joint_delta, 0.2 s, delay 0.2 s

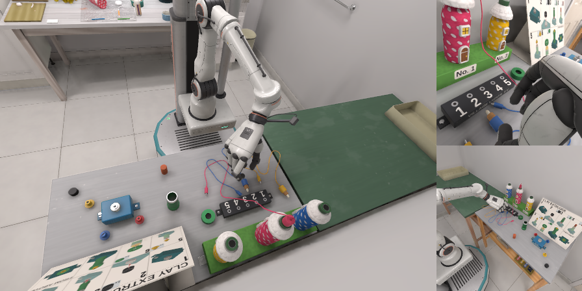R joints -12 -7 116 -66 60 91, 614 -14 62, 35 6 -93, 43 -90 11, 23, tips 24 36 155, 24 98 156, 9 62 106, -14 57 94, -30 56 85. Torso joints 154. Base. Camera 860 -307 698, -50 30 -81, 34 93 13

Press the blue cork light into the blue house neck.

R518499549538446610501t500500500i500500500m500500500r500500500l500500500 B500500500
